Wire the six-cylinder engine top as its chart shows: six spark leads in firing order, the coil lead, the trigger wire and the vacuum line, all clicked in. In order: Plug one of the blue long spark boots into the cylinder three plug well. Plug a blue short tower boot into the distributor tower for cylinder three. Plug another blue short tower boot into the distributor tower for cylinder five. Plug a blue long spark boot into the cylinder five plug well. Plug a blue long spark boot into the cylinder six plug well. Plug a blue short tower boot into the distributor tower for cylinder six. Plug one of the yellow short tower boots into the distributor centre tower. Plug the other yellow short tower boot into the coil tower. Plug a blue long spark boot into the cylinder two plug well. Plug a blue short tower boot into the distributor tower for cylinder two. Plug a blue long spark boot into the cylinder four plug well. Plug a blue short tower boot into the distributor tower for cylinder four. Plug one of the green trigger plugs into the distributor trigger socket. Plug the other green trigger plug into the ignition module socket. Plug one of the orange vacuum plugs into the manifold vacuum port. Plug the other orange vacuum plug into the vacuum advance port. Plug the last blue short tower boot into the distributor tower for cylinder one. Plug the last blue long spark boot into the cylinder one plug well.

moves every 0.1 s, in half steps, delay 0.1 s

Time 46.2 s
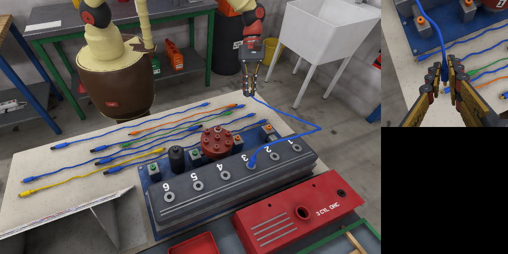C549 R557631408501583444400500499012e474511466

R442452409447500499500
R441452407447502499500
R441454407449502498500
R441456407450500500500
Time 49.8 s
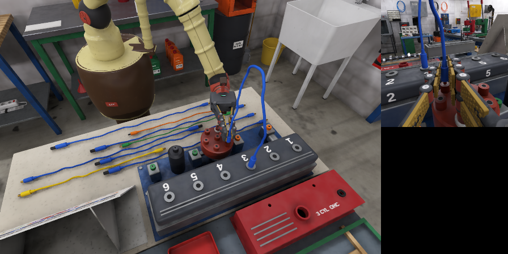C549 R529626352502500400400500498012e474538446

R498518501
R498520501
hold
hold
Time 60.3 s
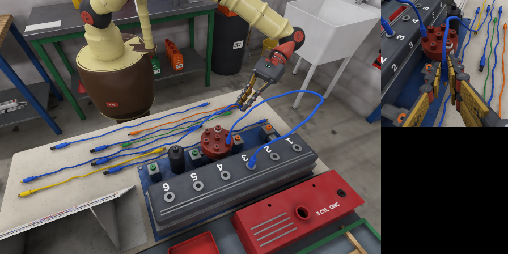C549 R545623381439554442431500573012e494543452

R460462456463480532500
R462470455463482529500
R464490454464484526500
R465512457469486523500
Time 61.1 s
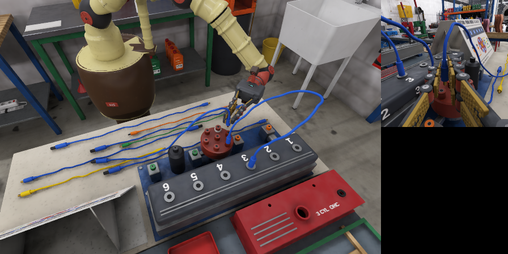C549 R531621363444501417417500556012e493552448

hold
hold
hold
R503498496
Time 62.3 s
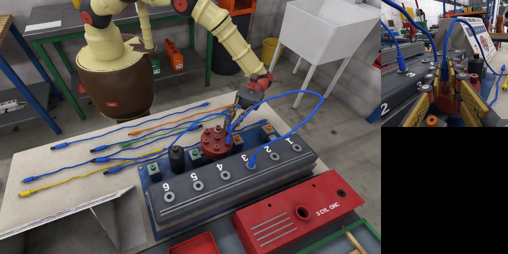C549 R532625362444500417417500556012e495557447

hold
hold
R498506501
R496514502
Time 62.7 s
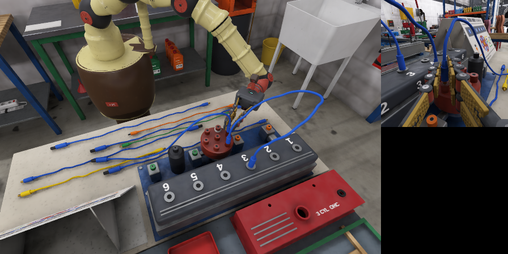C549 R532626362444500417417500556012e495557447

R498518501
R498520501
R498518501
R496510502
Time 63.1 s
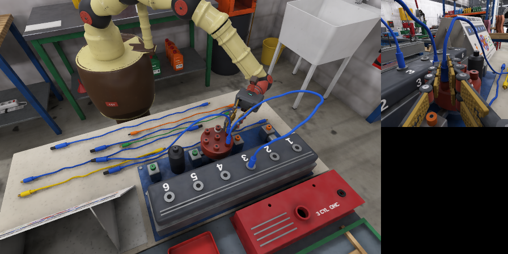C549 R533628362444499417417500556012e495560447

R496502502
R496494502
R496492502
hold
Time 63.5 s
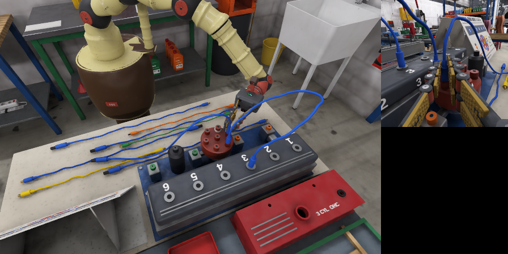C549 R533628362444500417417499556012e495560447

hold
R496492502497498499514
hold
hold
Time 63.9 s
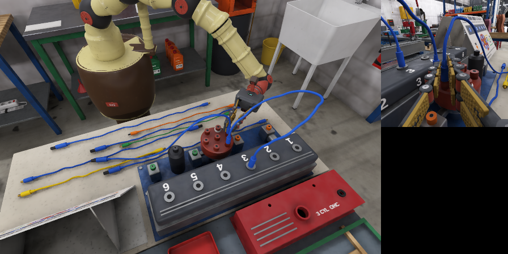C549 R533628362444500417417500556012e495559447

hold
hold
hold
hold
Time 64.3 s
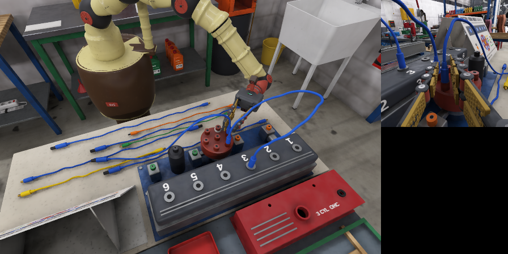C549 R532627361444500417417500556025e495558447

hold
R505492513502502499500
R518488533
R525470550508508493500
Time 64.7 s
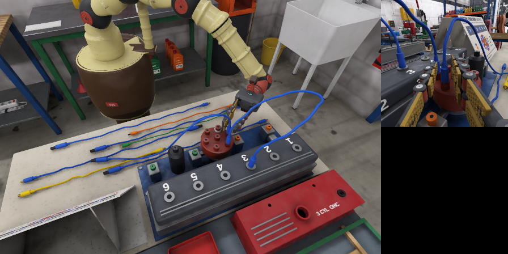C549 R533627362444500417417500556027e495558447

R522442557519522485500
R498426556527536474500
R462440557532544467500
R430460560530550463500
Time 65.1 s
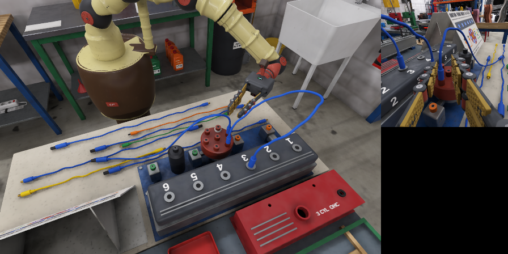C549 R537618373434515427426501567027e496551451

R413472563527554462500
R405480563524556460500
R403484564518558458500
R403484564516558457500
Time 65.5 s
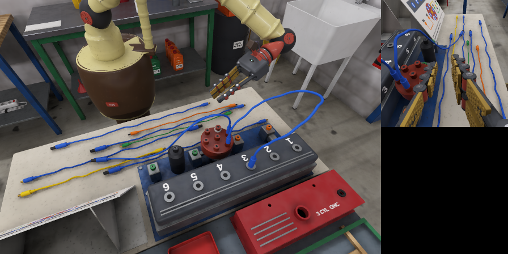C549 R521612385422547459455503589027e486532448

R402484562511556458500
R402484562506556456500
R403488560502556458500
R404488554499556460500
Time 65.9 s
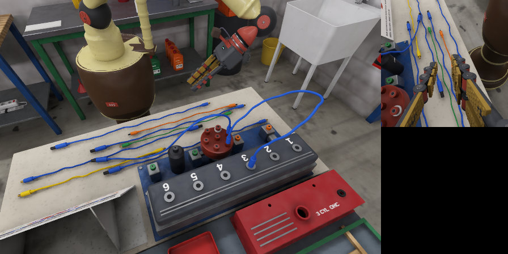C549 R503610397429569489488504599027e466509447

R404490545492558461500
R405492538489562463500
R406496528487562468500
R411498516486562474500
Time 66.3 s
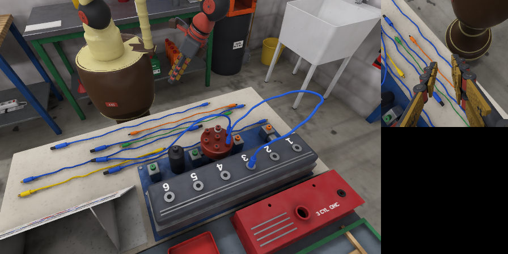C549 R481609408456589511536506593027e439491453

R417500506483564477500
R421502497482566483500
R423504487480566488500
R429506477482566492500
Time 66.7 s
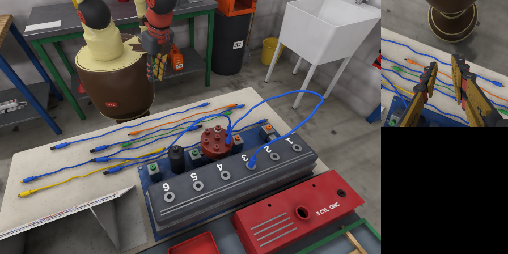C549 R463610410478597515575507566027e417483462

R433508468484566495500
R437510459484566500500
R440512448485566501500
R443512440488568504500
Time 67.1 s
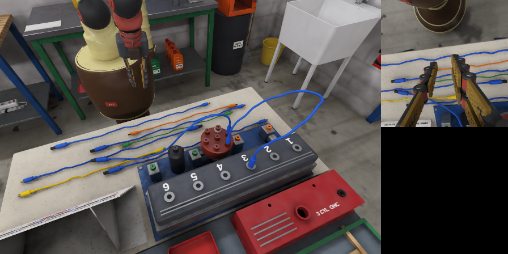C549 R449612403489599510597509521027e408482466

R446514434491568505500
R451516426494568506500
R453518421496568505500
R453518418496568505500
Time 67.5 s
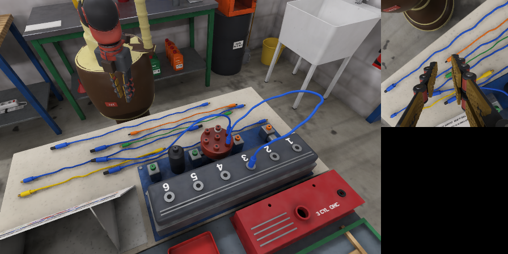C549 R438616389492599509595511471027e408484459

R453516418497568506500
R455516417498570505500
R454518416498570505500
R454522416498568505500
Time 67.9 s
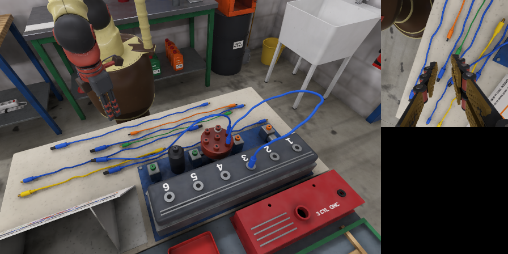C549 R428620372494599512568513428027e408488444

R454528416498568505500
R458542423500564504500
R467566438499550503500
R478580460499534503500
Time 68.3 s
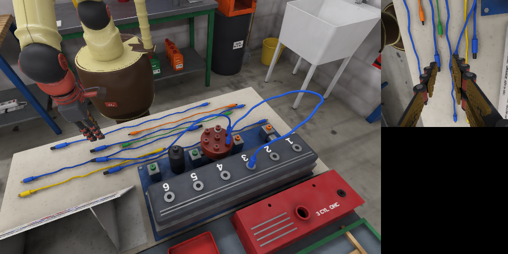C549 R419627354497599516525516404027e406496428

R490574482
R498554496496504502500
R499526503
hold
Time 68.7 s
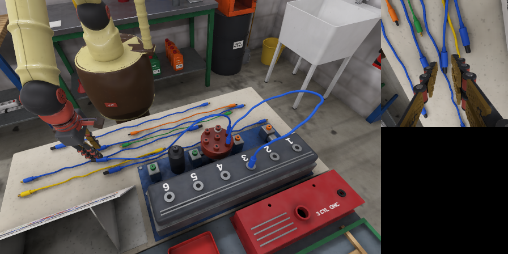C549 R416642348498599516509516402027e406505417

Re503496480
hold
hold
hold
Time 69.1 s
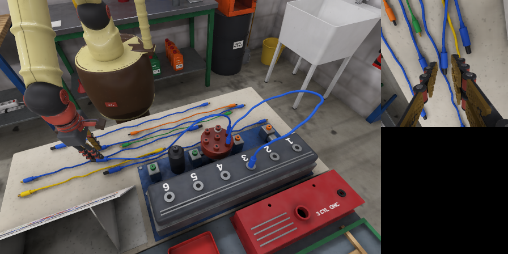C549 R416643349498599515509515402027e406505416

R500506504500500500495
R499516507
R499526507
R500532504499500498505
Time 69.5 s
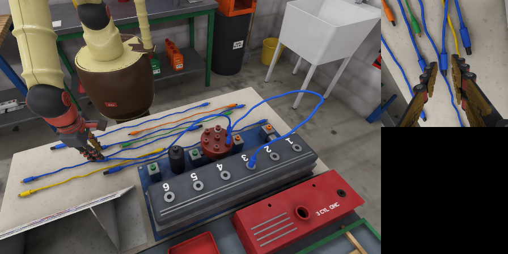C549 R416645349498599516509516402027e406506416

R501536506
R499536507500502500500
R498532508
R499526507
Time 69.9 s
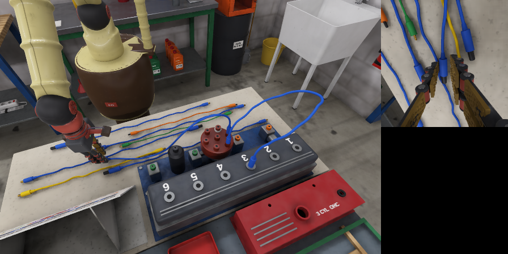C549 R417653350498599516509516402022e407509413

R498520505
R498512505
R497504504
hold
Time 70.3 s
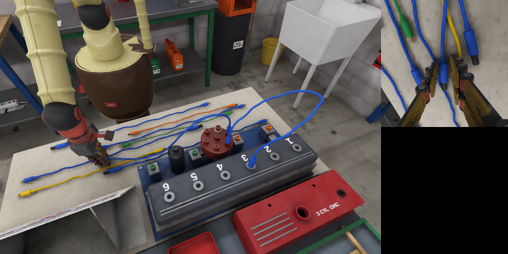C549 R417659351498599516508516402022e407512411

hold
R498496501500500500479
hold
hold
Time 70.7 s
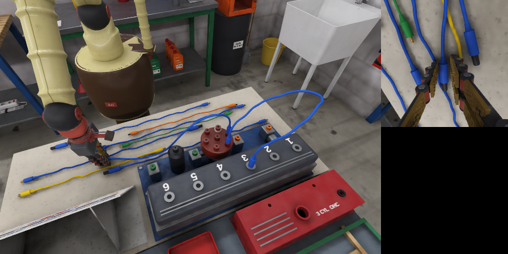C549 R417659351498599516508516402022e407512411

hold
hold
hold
R498494501
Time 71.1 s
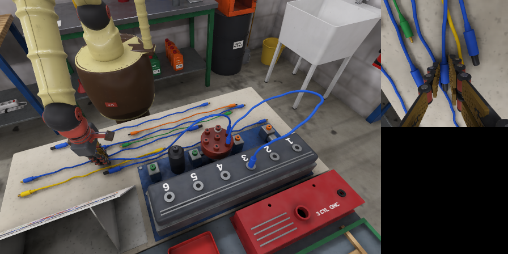C549 R417659351498599516508516402015e407512411

R499474503499500498500
R503448501499502494500
R511424494498506480500
R522416490500512466500
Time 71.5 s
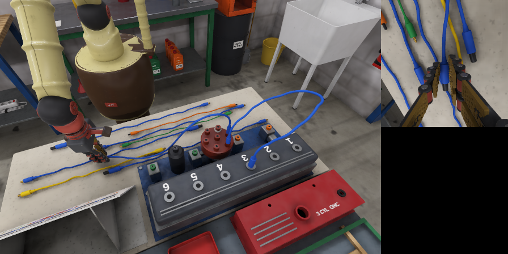C549 R418652350502599515508515401015e406509413

R543422479500514454500
R564434467498516451500
R581444456497516449500
R590450456496516450500
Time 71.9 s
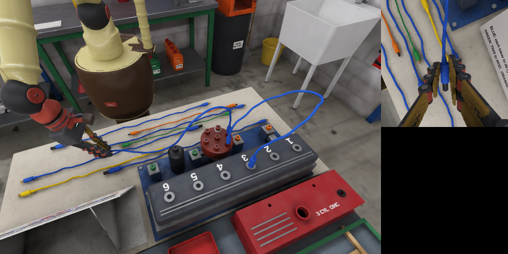C549 R428637345533594511501512401015e401503417

R592452455495514448500
R593452457495514448500
R592452455492516447500
R594452456490516448500
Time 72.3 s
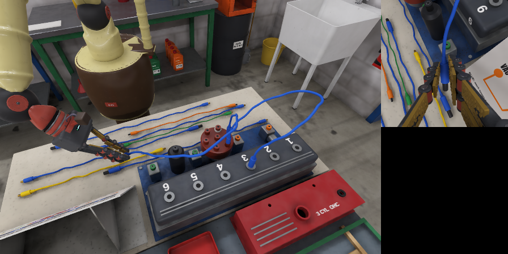C549 R448628335564577504494509401015e400506414

R594454456490514448500
R594456456490514448500
R596454455488514448500
R595456458486514449500
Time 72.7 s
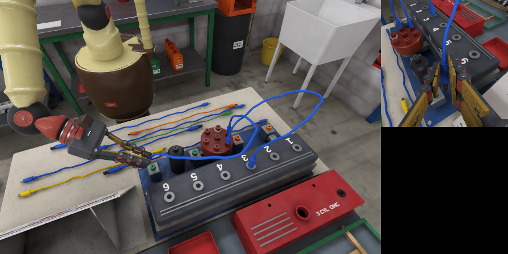C549 R466620326584554493488506401015e401513410

R594458458487514450500
R592468459488512452500
R583490464488510457500
R573512472489510463500
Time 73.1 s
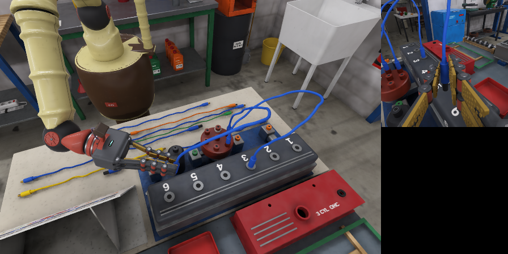C549 R486612316596521482481502402015e408523404

R553530485490508473500
R534536495494506485500
R513524502498502492500
R502506504
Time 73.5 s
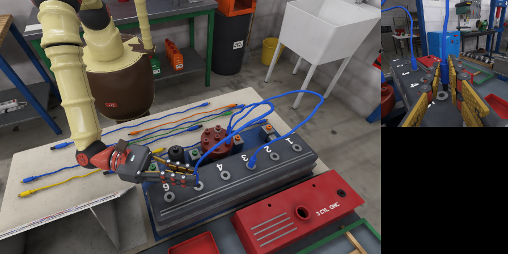C549 R499618311597501476476500403015e415538398

hold
hold
hold
hold
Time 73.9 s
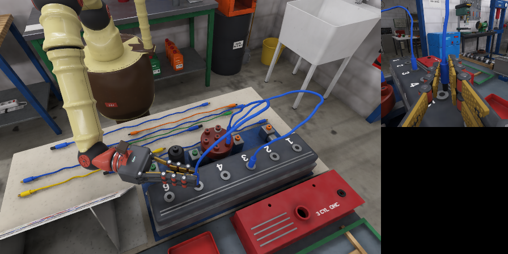C549 R499618311597500476476500403015e415539397

hold
hold
hold
R502500508
R507504512
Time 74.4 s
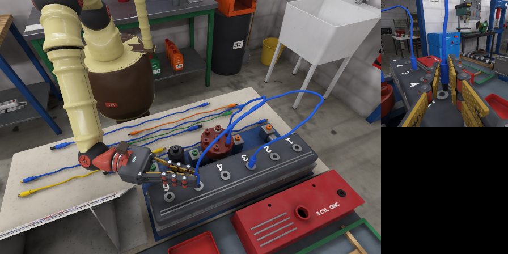C549 R499618311597500476476500403015e415540397

R507508512
R502508508
R498508505
R496506502
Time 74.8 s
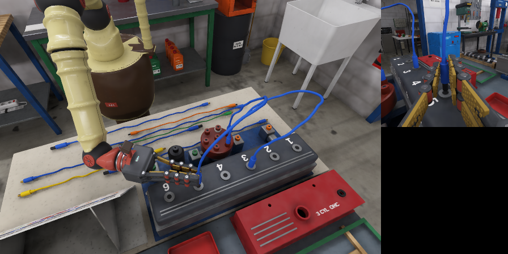C549 R500620313597500476476500403015e416541397

R496506502
R496504502
R499500503
hold
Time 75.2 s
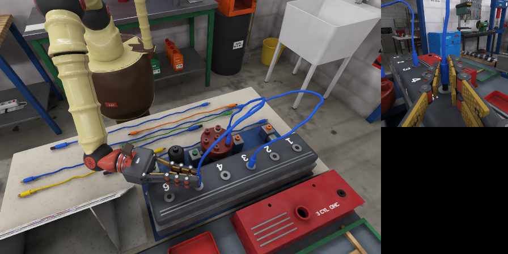C549 R500622313597500476476500403015e417542397

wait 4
R497494504
hold
hold
R496502502
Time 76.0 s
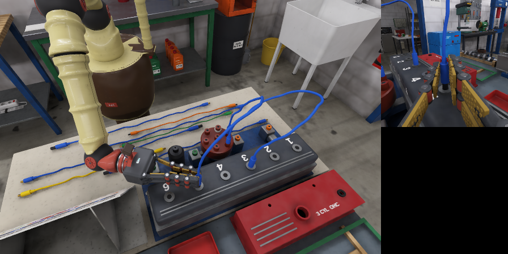C549 R500623313597500476476500403015e417542397

R496510502
R496516502
R497518504
R497520504
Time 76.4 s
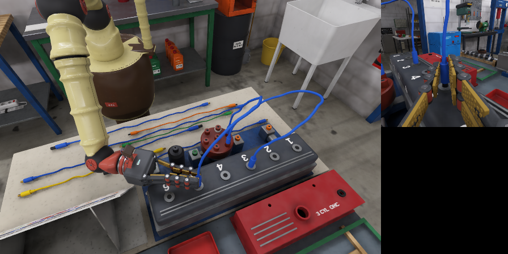C549 R500625313597500477477500403015e417544396

R497518504
R499518503
R499514503
R499502503
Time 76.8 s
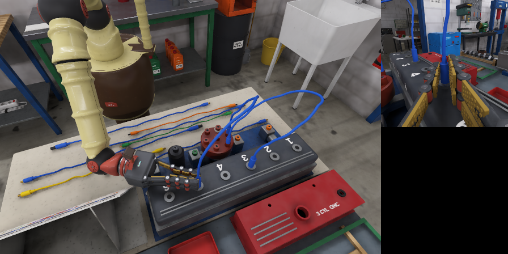C549 R500627313597499477477500403015e417546395

R497490504
R497488504
hold
hold
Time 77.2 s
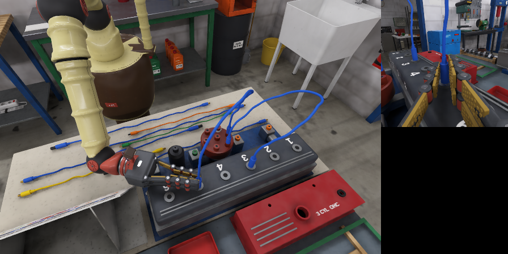C549 R500627313597501476476500403015e417545396

hold
hold
R497494504500500500500
hold
hold
